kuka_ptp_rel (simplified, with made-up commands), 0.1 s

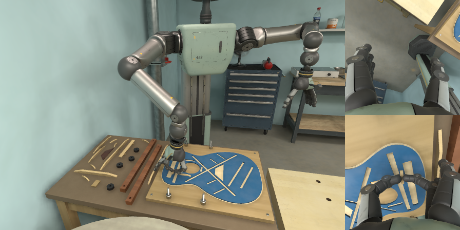R joints 78 38 -117 89 -63 -10 -95, 479 -274 41, -7 -11 -99, -54 -83 13, 1, tips 0 -11 129, 23 82 143, 0 8 131, -23 83 142. L joints 133 81 -137 127 -84 3 -137, 371 414 276, -1 1 -100, 0 -100 -1, 126, tips 0 76 145, 23 -74 147, 0 -74 147, -23 -74 147. Torso joints 928. Base. Camera 1226 -391 670, -90 15 -41, 17 98 -3

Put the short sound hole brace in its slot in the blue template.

R: PTP_REL {A1 -0.36, A2 -3.00, A3 0.55, A4 -0.50, A5 -1.14, A6 -0.38, A7 1.63}
R: GRIP(0.0)
